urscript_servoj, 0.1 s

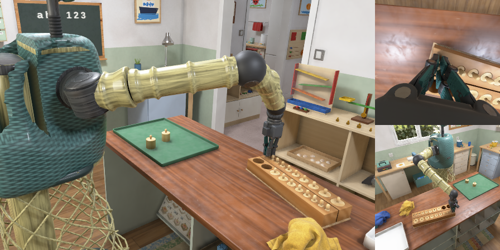R joints 107 38 43 77 -65 -60 38, 861 -370 86, -1 0 -100, -20 -98 1, 6. Torso joints 695. Base. Camera -284 -1191 727, 57 74 -36, 80 -60 3
servoj([1.8688, 0.6683, 0.7449, 1.3457, -1.1404, -1.0501, 0.6594])
rq_move(242)
set_torso([0.695])
set_base([0.000, 0.000, 0.0000])

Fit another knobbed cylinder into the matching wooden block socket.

servoj([1.8637, 0.6662, 0.7424, 1.3441, -1.1409, -1.0427, 0.6601])
rq_move(255)
set_base([0.000, 0.000, -0.0003])
